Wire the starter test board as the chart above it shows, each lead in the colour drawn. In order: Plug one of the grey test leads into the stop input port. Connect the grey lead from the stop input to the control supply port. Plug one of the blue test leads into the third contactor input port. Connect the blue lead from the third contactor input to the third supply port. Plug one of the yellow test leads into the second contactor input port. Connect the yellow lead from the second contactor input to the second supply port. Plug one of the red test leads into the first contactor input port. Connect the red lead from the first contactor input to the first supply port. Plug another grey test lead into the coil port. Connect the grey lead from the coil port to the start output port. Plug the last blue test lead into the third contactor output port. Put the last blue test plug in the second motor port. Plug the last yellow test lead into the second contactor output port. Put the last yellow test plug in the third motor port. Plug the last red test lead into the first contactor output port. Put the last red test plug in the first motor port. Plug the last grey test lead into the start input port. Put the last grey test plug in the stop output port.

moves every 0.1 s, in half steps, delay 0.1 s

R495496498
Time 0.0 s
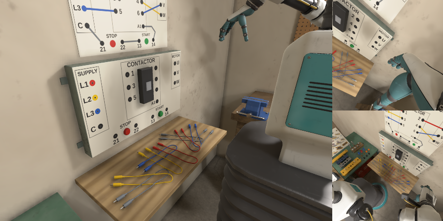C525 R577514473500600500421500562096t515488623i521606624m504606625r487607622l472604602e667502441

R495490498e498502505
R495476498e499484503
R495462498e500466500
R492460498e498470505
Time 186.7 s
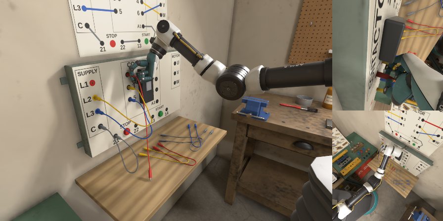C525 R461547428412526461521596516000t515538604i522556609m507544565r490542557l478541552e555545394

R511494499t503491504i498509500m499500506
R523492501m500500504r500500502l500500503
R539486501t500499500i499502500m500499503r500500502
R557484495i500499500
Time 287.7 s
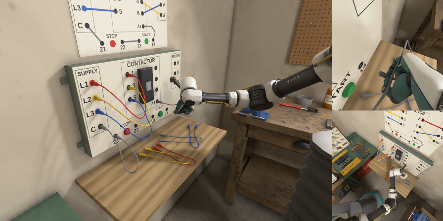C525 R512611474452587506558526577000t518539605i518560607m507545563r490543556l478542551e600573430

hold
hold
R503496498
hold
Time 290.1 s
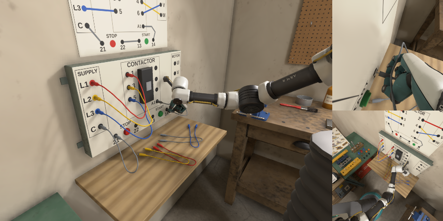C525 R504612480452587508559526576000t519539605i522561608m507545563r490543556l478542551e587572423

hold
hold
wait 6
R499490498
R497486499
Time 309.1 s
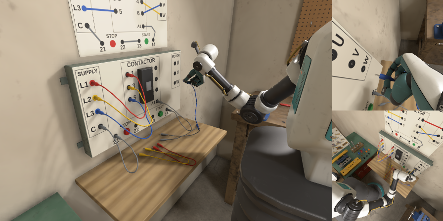C525 R525568485429568517556540573001t517535606i520556608m506545562r490543556l478541551e592583423

R496386484484468521500t502515491i503486491
R497384483484468521500
R499382482484468521500
R499380482485468522500t502515492
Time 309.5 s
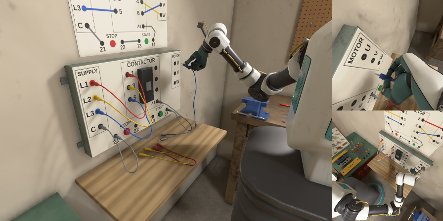C525 R524546481419558494533554578001t517535606i519556608m506545562r490543556l478541551e606564440

R498382480485466522500
R497386479484466521500
R494392478484468516500
R496426484490478510500
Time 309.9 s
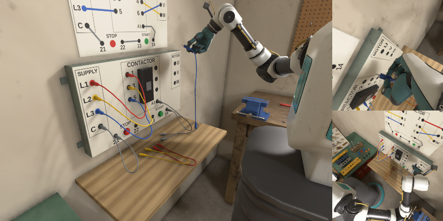C525 R524526477416547472510563577001t517535606i519556608m506545562r490543556l478541551e615545448

R495468491t502514493i503487492
R499494498498498501500t501512494i502488493
R499496498t501507497i502492496r500500499l500501500
Ri500493496
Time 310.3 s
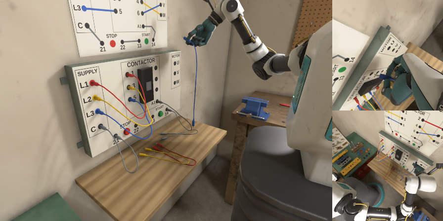C525 R523517475417542462499567574001t517535606i522556608m506545562r490543556l478542551e611542450

hold
hold
hold
hold
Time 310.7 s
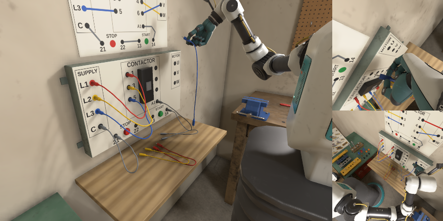C525 R523517475417541462499567574001t517534606i519556608m506545562r490543555l478542551e611542450

hold
hold
hold
hold
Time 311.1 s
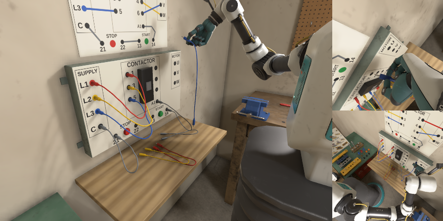C525 R523517475417541462499567574001t517534606i519556608m506545562r490543555l478542551e611542450

hold
hold
hold
hold
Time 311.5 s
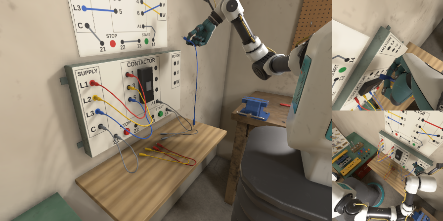C525 R523517475417541462499567574001t517534606i519556608m506545562r490543555l478542551e611542450

hold
hold
hold
hold
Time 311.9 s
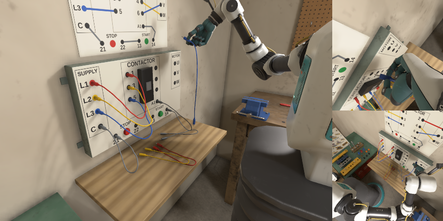C525 R523517475417541462499567574001t517534606i519556608m506545562r490543555l478542551e611542450

hold
hold
hold
hold
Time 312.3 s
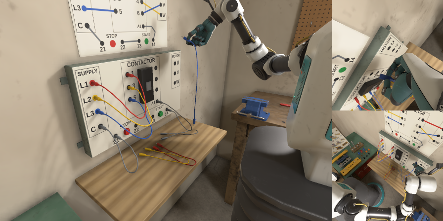C525 R523517475417541462499567574001t517534606i519556608m506545562r490543555l478542551e611542450

hold
hold
hold
hold
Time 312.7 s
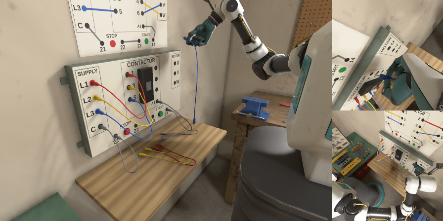C525 R523517475417541462499567574001t517534606i519556608m506545562r490543555l478542551e611542450

hold
hold
hold
hold
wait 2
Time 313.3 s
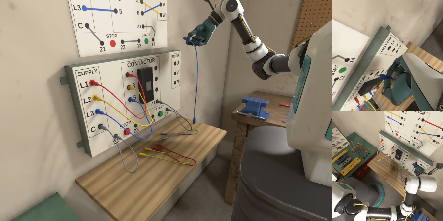C525 R523517475417541462499567574001t517534606i519556608m506545562r490543555l478542551e611542450

hold
hold
hold
hold
hold
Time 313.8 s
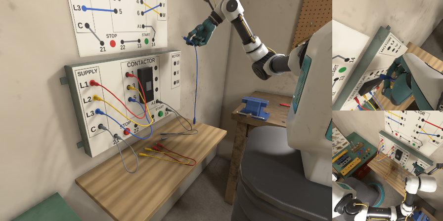C525 R523517475417541462499567574001t517534606i519556608m506545562r490543555l478542551e611542450

hold
R500510468485498494500
R502524439471496489500
R503532420463496487500
R503532420463496487500t502509495i501492496
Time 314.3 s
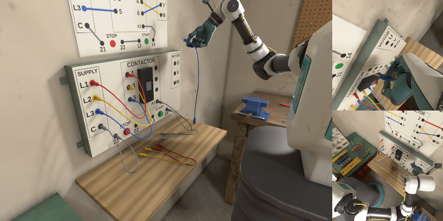C525 R523519469419540457501574568001t517534606i519556608m506545562r490543555l478542551e612542450

R500532419463494487500t502511494i502491495
R499530420463494487500t502512493i502489494
R494530421464494488500t502513493i502488493
R484528419467492494500t502515492i502486492
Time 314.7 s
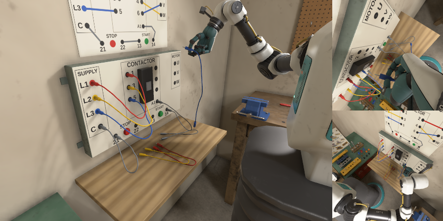C525 R524526453424535445506588547001t517535606i519556608m506545562r490543555l478542551e617541449

R459516420481486506500t502515491i503486491
R433504418496482521500t502514492i501487492
R414500418504480532500t502512493i502489493
R410498418505482534500t502507496i501493496
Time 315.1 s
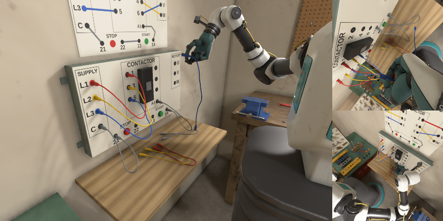C525 R517530437428523435500594534001t517535606i519556608m506545562r490543555l478542551e610549447

R411498420504482535500t501507496
R416498421504482532500
R427498429505484529500i500494497
R438498439505488525500t501508496i501493496
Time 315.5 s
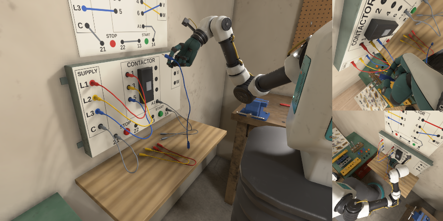C525 R499529421433509426473590535001t517535606i519556608m506545562r490543555l478542551e586568436

R450498448503490521500t501507497i501494497
R457498456503490517500
R460496458503492517500
R459496461503492517500
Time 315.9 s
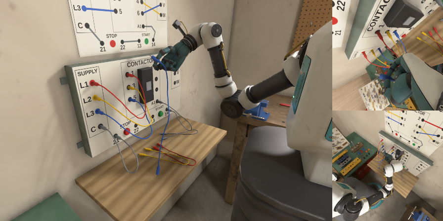C525 R489529411439501421457584534001t517535606i518557608m506545562r490543555l478542551e569576420

R461502460502492515500
R467506466500496512500
R483524478496502505500
R500544491493508495500
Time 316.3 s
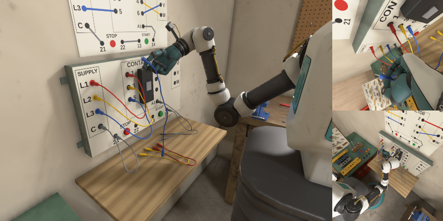C525 R481530403444496418447578532001t517535606i518557608m506545562r490543555l478542551e560580408

R512558500491512492500
R515558506490514490500
R521554516489514488500
R528544533488512486500
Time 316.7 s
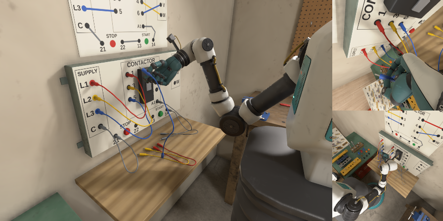C525 R481540404438493422452582531001t517535606i518557608m506545562r490543555l478542551e566586402

R540530562487512485500
R551518586486514483500
R556512599483514482500t501508496i501492496
R554508600484514484500t501507496i501493496
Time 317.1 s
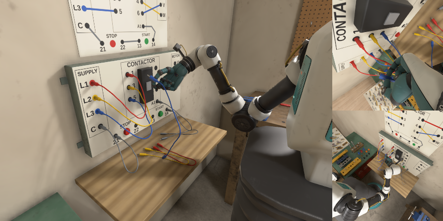C525 R488548415430494429464590527001t517535606i518557608m506545562r490543555l478542551e584586417

R550510600484514484500t501508496
R546514598483514482500t501507497
R540532590482516480500
R532550581482518480500
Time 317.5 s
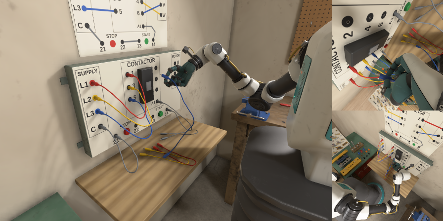C525 R499551436423494437478596519001t517535606i518557608m506545562r490543555l478542551e606571435

R520566567481520479500
R509574552478522478500
R496576534478522478500t501508496i502492495
R485572522481522479500t501507497i501493496
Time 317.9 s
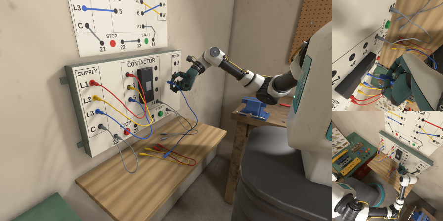C525 R503563452414498448493600507001t517535606i518557608m506545562r490543555l478542551e613568437

R469546522487516485500t501508496
R460522527t501509496i502491495
R470502519t501508496i502492495
Rt501507497i501493496
